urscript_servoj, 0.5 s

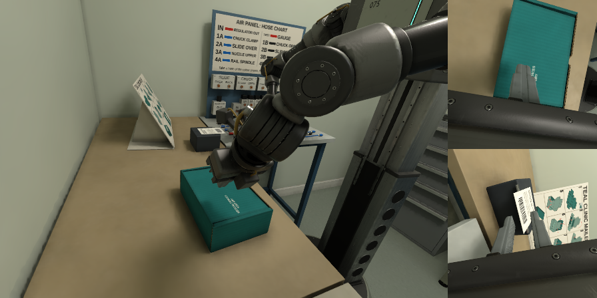R joints 34 53 -112 97 62 -15 -31, 483 -317 91, 92 29 -26, 27 3 96, 26. L joints 75 31 -102 60 -40 25 48, 652 206 141, 13 -59 -80, -98 -22 0, 0. Torso joints 930. Base. Camera 769 578 394, -26 -87 -41, -96 25 10
servoj([0.5891, 0.9235, -1.9514, 1.6858, 1.0862, -0.2618, -0.5485]) # right
rq_move(195) # right
servoj([1.3096, 0.5380, -1.7839, 1.0442, -0.6954, 0.4354, 0.8410]) # left
rq_move(255) # left
set_torso([0.930])
set_base([0.000, 0.000, 0.0000])

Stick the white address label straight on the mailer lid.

servoj([0.6427, 0.8583, -1.9459, 1.5599, 1.0132, -0.2765, -0.4486]) # right
servoj([1.3097, 0.5401, -1.7827, 1.0493, -0.6953, 0.4328, 0.8421]) # left
set_base([0.000, 0.000, 0.0003])
